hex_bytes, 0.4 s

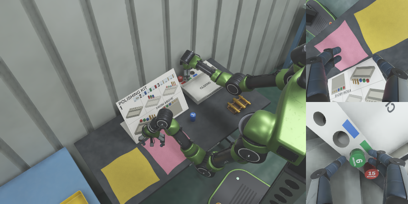R 121 1402 1333, -2 100 -1, -1 -1 -100, 53, tips 0 -35 146, 12 35 146, -12 35 147. L -103 1260 715, 0 100 0, -100 0 2, 76, tips 0 47 146, 12 -46 147, -12 -46 147. Base. Camera 2321, -6 78 62, 100 8 0

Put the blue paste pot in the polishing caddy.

8018BA5797FC8057A895280080080080080080080080080080080080080080080065B800800800800800800800800800800800800
